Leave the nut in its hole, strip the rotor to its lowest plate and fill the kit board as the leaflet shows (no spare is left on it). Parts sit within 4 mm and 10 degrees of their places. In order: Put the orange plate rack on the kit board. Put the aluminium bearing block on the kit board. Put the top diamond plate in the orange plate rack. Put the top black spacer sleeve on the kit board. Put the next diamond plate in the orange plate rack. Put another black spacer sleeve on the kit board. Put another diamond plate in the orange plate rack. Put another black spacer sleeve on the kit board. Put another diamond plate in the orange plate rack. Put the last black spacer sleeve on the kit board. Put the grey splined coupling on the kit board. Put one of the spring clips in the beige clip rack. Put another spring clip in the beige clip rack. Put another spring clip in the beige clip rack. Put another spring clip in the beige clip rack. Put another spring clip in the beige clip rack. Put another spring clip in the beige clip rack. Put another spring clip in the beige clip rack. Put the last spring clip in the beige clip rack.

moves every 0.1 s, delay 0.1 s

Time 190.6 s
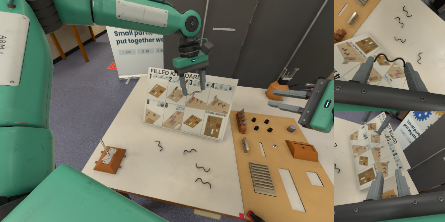C544 R569567331449538577529423557025e653535216 L526581355519594473411506456062e427514342

R439515535520485477500 L512505502495484504500e509537517
R443517533520486477500 L505508501497492502500e506523510
R453517526517489480500 L501507499
R463516519514492484500 L500504498
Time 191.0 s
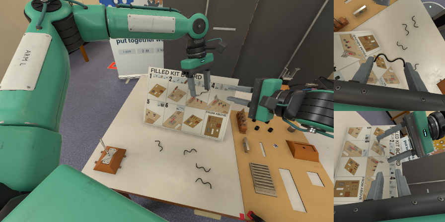C544 R546574345446535576492408537025e647542243 L530584355519594471418499442062e430524346

R477514512510495489500 L499502498
R489512506505497494500
R496508501
R499505500
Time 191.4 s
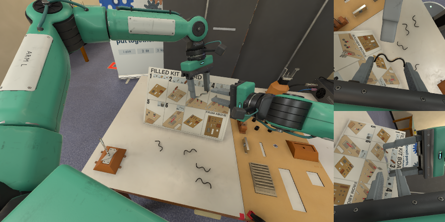C544 R540579349445534576480406528025e644548251 L530585355519594472418499442062e430524347

R500502499
hold
hold
R499499502501501499500
R498500505502501499500
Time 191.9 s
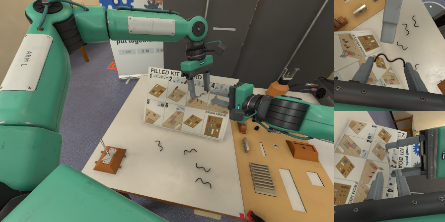C544 R540580349445534576480406528025e643549252 L530585355519594472418499442062e430524347

R496501507502501499500
R496502509 L500499499
R495502509501501500500
R494502507
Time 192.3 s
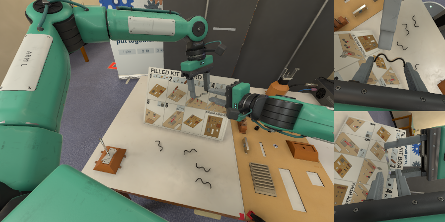C544 R539581352447533578479406526025e642552255 L530585355519594472418499442062e430524347

R495501505
R497501503
hold
hold
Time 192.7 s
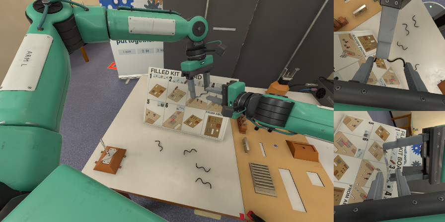C544 R537582355447533578480406526025e640553257 L530585355519594472418499442062e430524347

R500499499500500500476
hold
hold
hold
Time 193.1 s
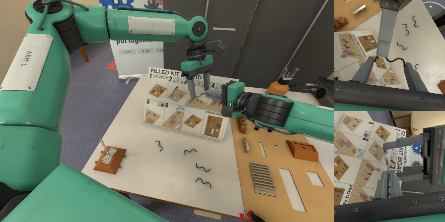C544 R537582355447533578480406526004e640553257 L530585355519594472418499442062e430524347

hold
hold
L499499499500500500521
hold
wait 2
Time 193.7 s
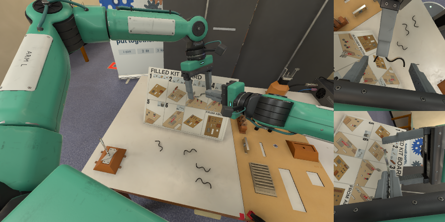C544 R537582355447533578480406526004e640553257 L530585355519594471418499442083e430524347

R501498497 L500497499
R504496492 L500493499
R509495486499500500500 L500486499
R515494481497501500500e509480482 L499478500e502497499
